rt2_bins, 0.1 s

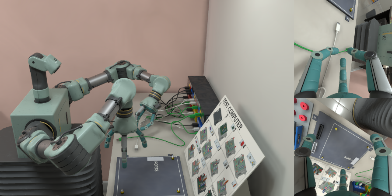R 389 -271 164, 0 0 -100, 0 100 0, 142, tips 0 -82 147, 71 41 147, -71 41 147. L 435 85 69, -50 -51 -70, -46 -53 71, 27, tips 0 21 146, 18 -11 146, -19 -11 146. Base. Camera 446 -1233 805, 2 91 -41, 100 -2 0

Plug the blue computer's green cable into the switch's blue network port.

0 128 128 128 128 128 128 0 128 128 128 128 128 128 128 128 128 124 127 125 124 129 108 207 128 128 128 128 128 128 128 128 128 128 128 128
